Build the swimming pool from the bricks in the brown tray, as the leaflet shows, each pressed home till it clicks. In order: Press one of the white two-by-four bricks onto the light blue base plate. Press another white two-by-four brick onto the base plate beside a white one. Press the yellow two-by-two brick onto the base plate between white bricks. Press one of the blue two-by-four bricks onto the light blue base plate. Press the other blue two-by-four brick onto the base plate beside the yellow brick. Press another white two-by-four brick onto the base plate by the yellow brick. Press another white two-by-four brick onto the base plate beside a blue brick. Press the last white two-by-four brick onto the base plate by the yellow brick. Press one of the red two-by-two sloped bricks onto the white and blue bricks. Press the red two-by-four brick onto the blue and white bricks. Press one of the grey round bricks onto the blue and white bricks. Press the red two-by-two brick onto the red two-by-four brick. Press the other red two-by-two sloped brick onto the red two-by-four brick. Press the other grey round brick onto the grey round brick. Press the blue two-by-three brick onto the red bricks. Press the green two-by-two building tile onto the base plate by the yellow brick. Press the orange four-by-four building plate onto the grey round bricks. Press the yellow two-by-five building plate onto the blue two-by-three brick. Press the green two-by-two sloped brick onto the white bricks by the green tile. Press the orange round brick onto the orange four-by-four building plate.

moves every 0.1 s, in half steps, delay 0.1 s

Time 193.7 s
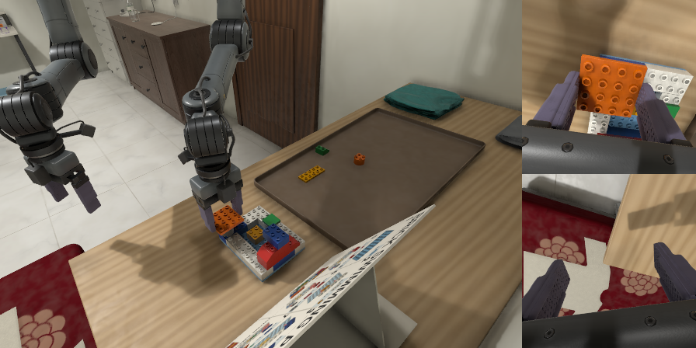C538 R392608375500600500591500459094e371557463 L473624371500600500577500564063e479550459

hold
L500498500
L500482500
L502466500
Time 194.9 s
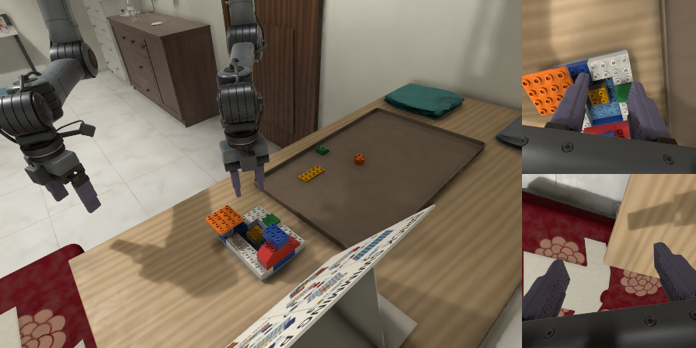C538 R392608376500600500591500459094e371556463 L489615388500600500598500520044e488557478

L578530580502568500500
L578534580502568500500
L578534578500568500500
L576534578500566500500
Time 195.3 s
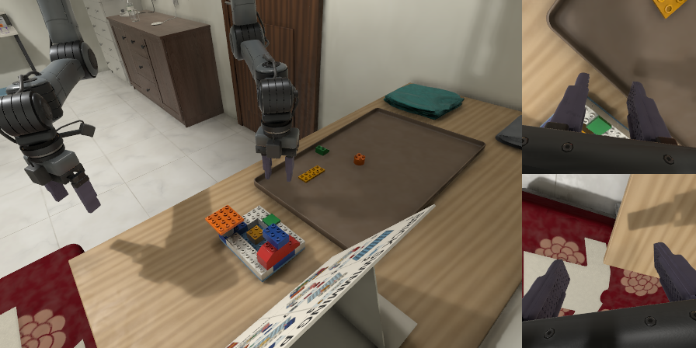C538 R392608375500600500591500459094e371556463 L507621405500600500595501468044e488559493

L572532574500562500500
L563528565500556500500
L543520543500538498500
L522512522500518498500
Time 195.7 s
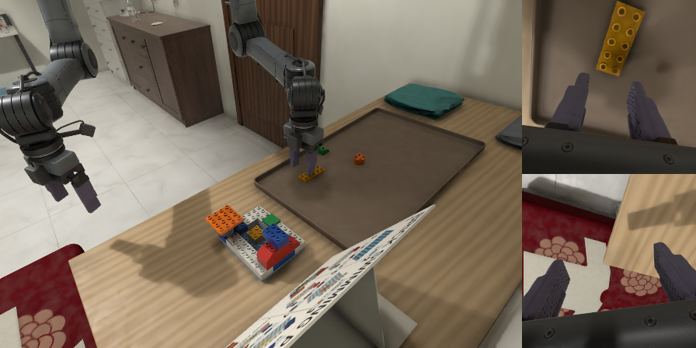C538 R392608376500600500591500459094e371556463 L524629422499600500569501428044e488559501

L507506509500506500500
hold
hold
hold
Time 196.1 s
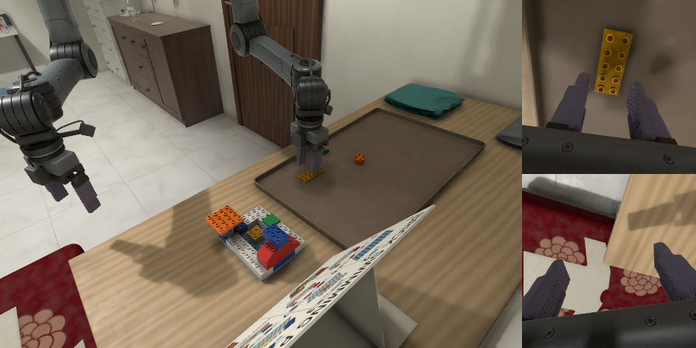C538 R392608376500600500591500459094e371556463 L526630425500600500562500422044e489559503

L500506498
L500514498500502500500
L500524500
L500532500
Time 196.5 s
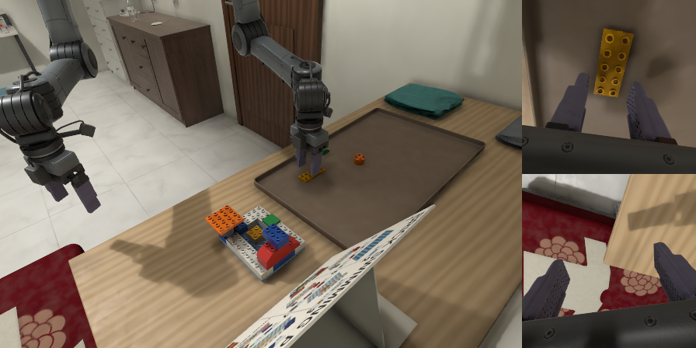C538 R392608376500600500591500459094e371556463 L526632424500600500562500421044e490559503

L500532500
L502524500500500500478
L500512500
hold
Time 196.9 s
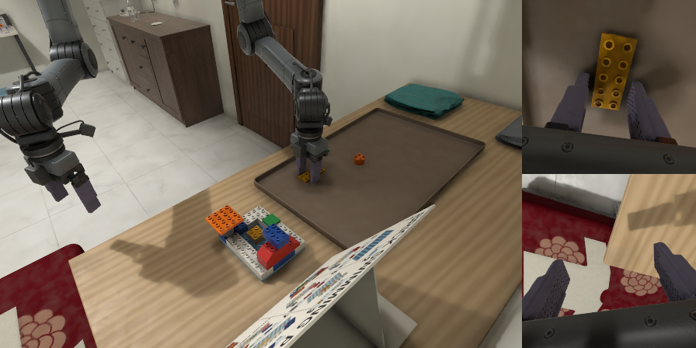C538 R392608375500600500591500459094e371556463 L527639425500600500562500421044e494559503

hold
hold
hold
L500498498500498500500
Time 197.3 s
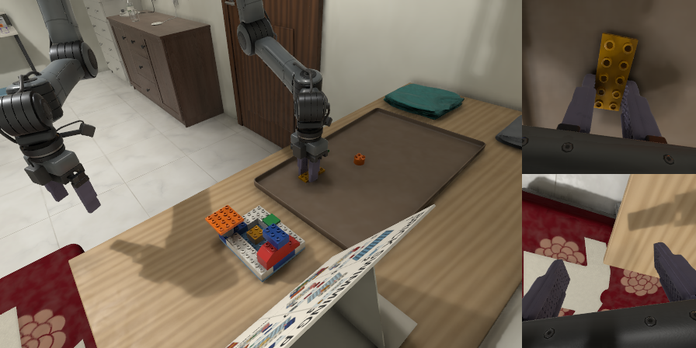C538 R392608376500600500591500459094e371556463 L527639425500600500562500421031e494559503

L497484490500494500500
L492468477500486500500
L482456448500466500500
L470448419500446500500
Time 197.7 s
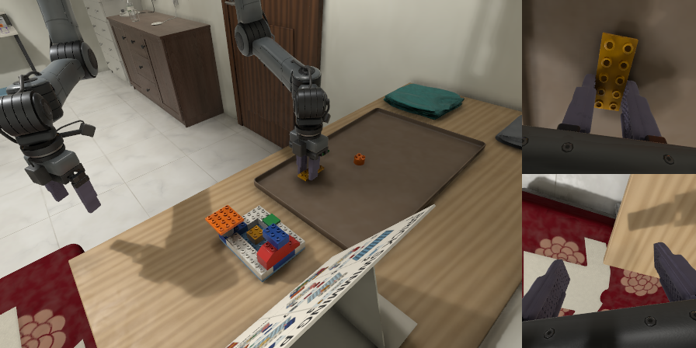C538 R392608376500600500591500459094e371556463 L525634421500600500569500427031e492559501

L464442397500434500500
L461442389500428500500
L461446389500426500500
L461450389500426500500
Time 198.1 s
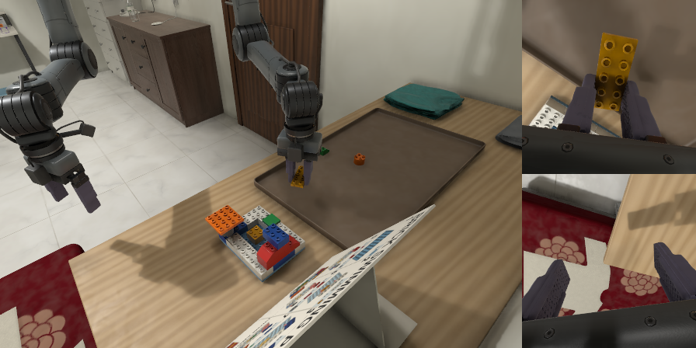C538 R392608375500600500591500459094e371556463 L517621398500600500596500471031e491559487

L461458389500426500500
L463468389500426500500
L462482391500426500500
L462496395500430500500
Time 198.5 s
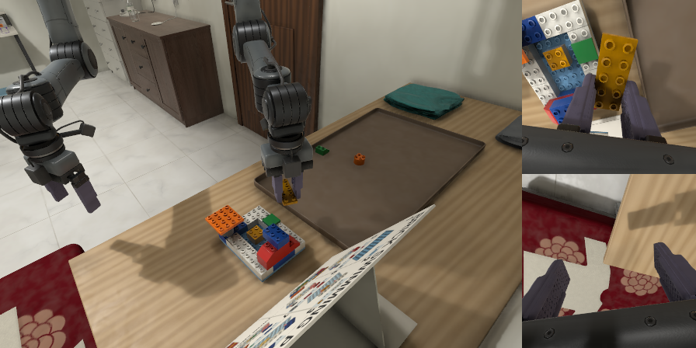C538 R392608375500600500591500459094e371556463 L508613373500600501596500528031e493553465

L469506413498444500500
L479512438498460500500
L488516471500478500500
L495512492500492500500
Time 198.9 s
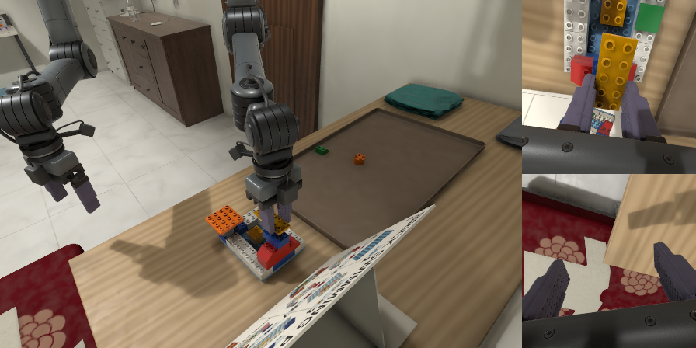C538 R392608375500600500591500459094e371556463 L501614356500600500578500563031e489542445

L500508500
hold
L500500500
hold
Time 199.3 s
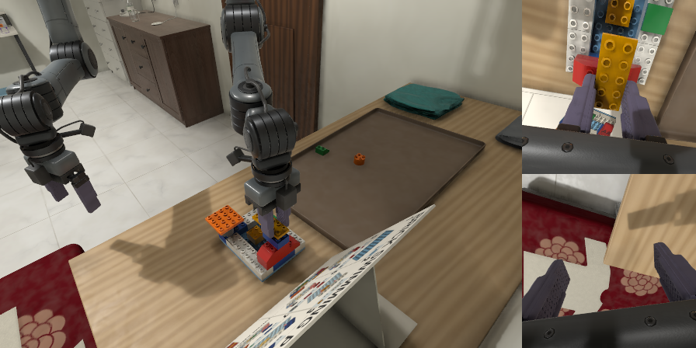C538 R392608376500600500591500459094e371556463 L501616356500600500577500564031e489540443

L500502502
L500508502
L498514502
L498512500
hold
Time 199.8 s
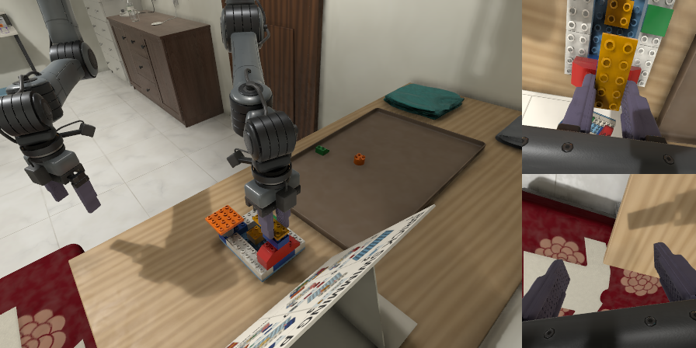C538 R392608376500600500591500459094e371556463 L501618356500600500577500564031e489540442

L500502500
hold
L500502500
hold
L500504502
L500508504
L500516506
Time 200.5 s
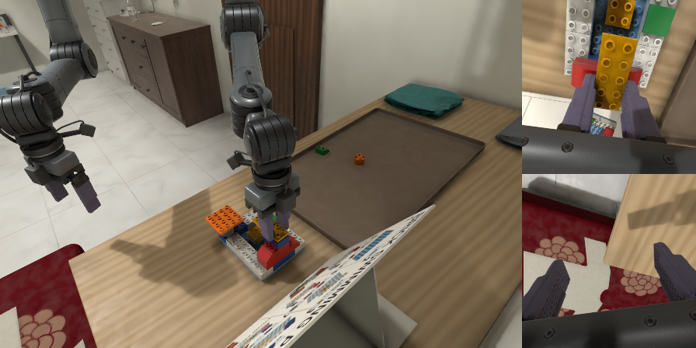C538 R392608375500600500591500459094e371556463 L501618356500600500577500564031e489540442

L499522508
L499528512
L499530514
hold
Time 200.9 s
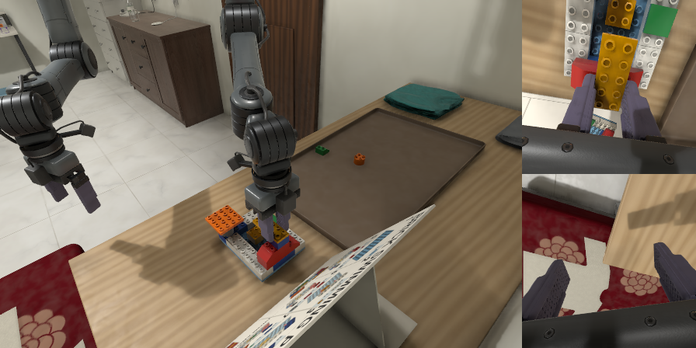C538 R392608375500600500591500459094e371556463 L501619356500600500577500564031e489540442

hold
L499514508
L500504502500500498510
L500502500
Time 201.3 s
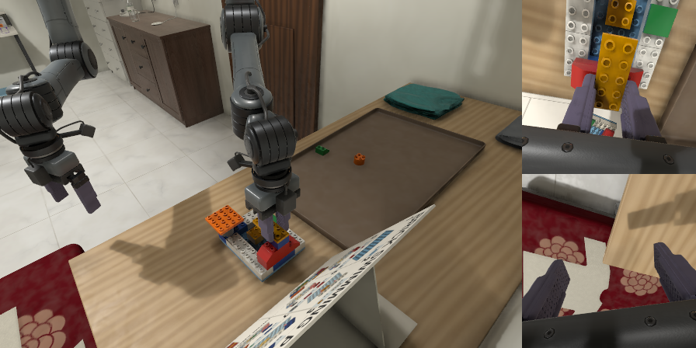C538 R392608375500600500591500459094e371556463 L501619356500600500577501564031e489540443

L500500500
hold
hold
hold
L500496500
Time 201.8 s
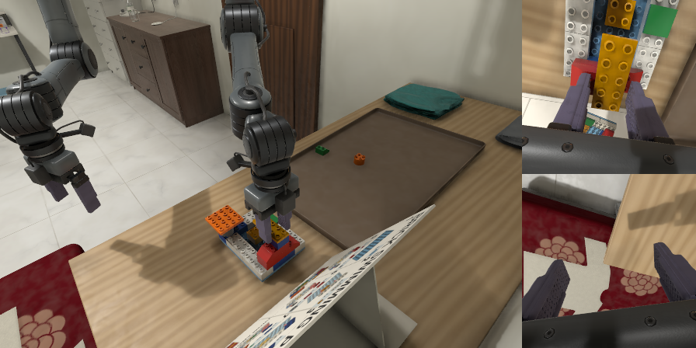C538 R392608376500600500591500459094e371556463 L501619356500600500577500564041e489540442

L500480500
L502466500
L508466507500504500500
L519474520502510500507
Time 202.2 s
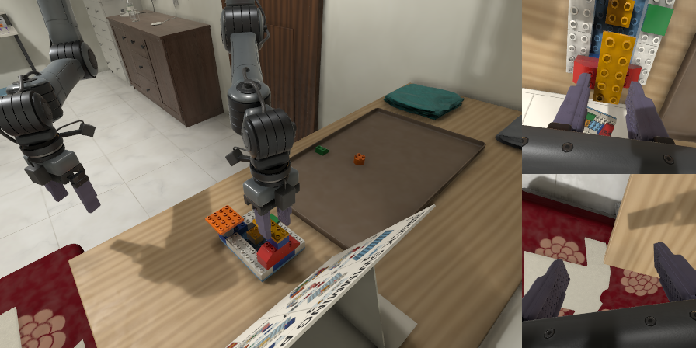C538 R392608376500600500591500459094e371556463 L501615356500600500577500564041e489541443

L541484543502522500500
L563492567500536500500
L575500588500544500500
L577506596500548502500
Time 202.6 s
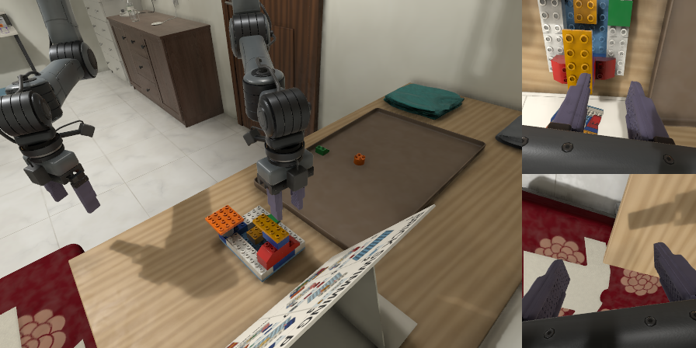C538 R392608375500600500591500459094e371556463 L510611365500600500587500550043e493548454

L572512600502548500500
L566516603502548500500
L558520605500550500500
L552524606500550500500
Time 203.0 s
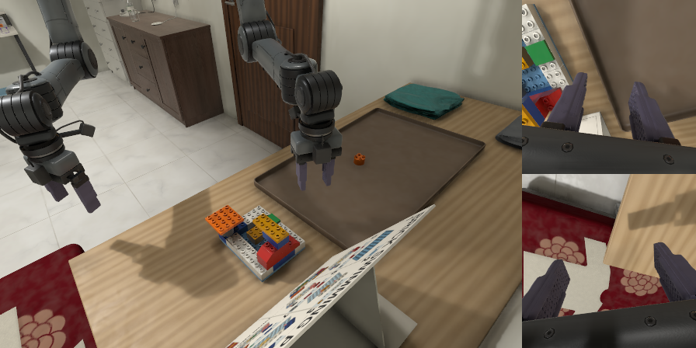C538 R392608375500600500591500459094e371556463 L526613387500600500599500515048e496555472

L546528610500548500500
L539530613500548500500
L533530617502550500500
L527530616502550500500
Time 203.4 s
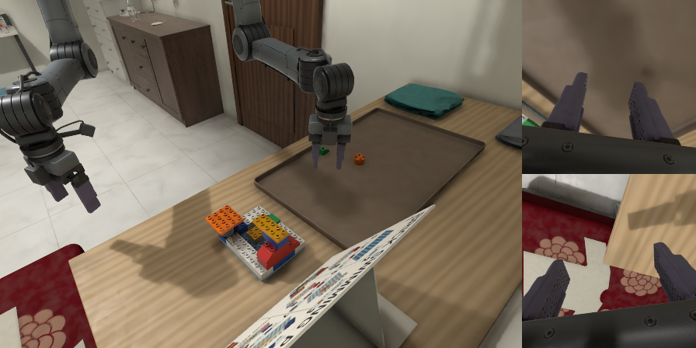C538 R392608375500600500591500459094e371556463 L537618412500600500597500477048e491559489

L519530618500548500500
L513530621500548500500
L507528617500546498500
L502526602500540498500
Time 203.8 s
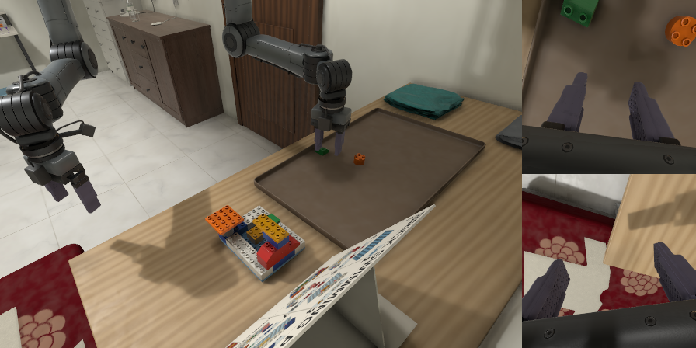C538 R392608376500600500591500459094e371556463 L542625438499600500581500442048e482559502

L501522570500526500500
L499518534500512502500
L501508510500504500500
L500502502
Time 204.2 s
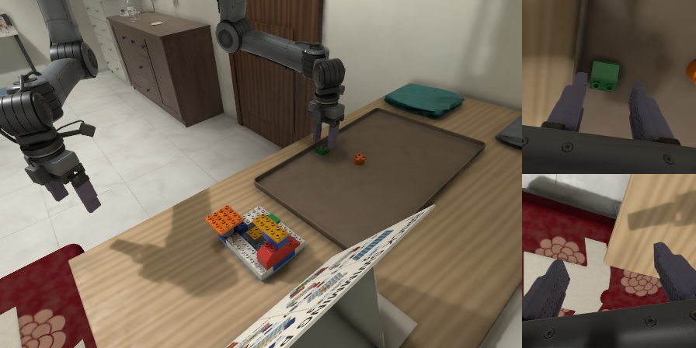C538 R392608376500600500591500459094e371556463 L543630455500600500567500426048e478558510

L500500502502500500500
L500500500
hold
hold
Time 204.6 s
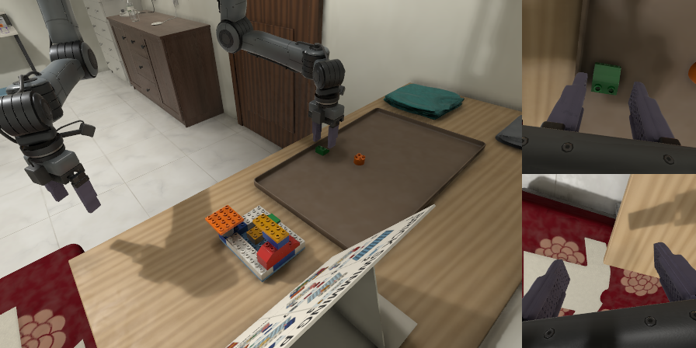C538 R392608376500600500591500459094e371556463 L543630455500600500567500425048e478557510

hold
L500506498500498500500
L500514498
L500520500
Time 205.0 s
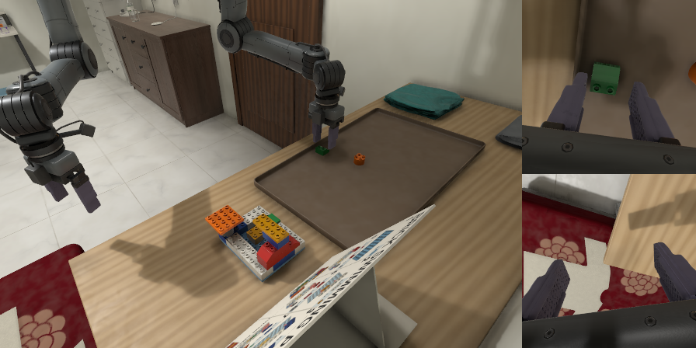C538 R392608375500600500591500459094e371556463 L543631455500600500567500426048e478558511

L500520502500500500490
L500512500
hold
hold
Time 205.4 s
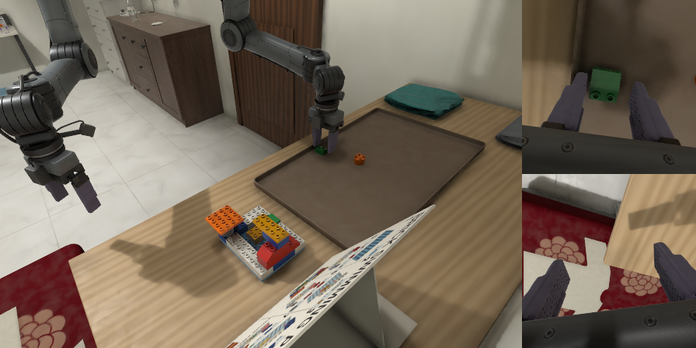C538 R392608376500600500591500459094e371556463 L543634455500600500567500426048e481557512

hold
hold
L500502500
L500506500
